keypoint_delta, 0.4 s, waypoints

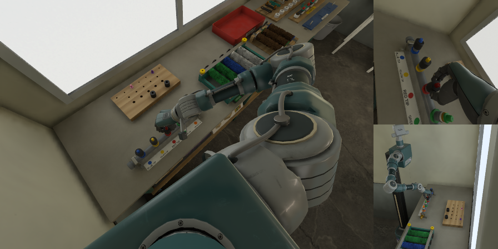R -96 646 260, -1 100 0, -100 -1 6, 23, tips 13 27 124, 24 66 125, 6 66 126, -11 43 56, -22 42 51. Base. Head -34 66. Camera 752, 0 91 40, 100 0 0

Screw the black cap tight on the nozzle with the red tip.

R499500498483499492519499513t506526491i498489497m500488495r500500500l501499501 B500500500
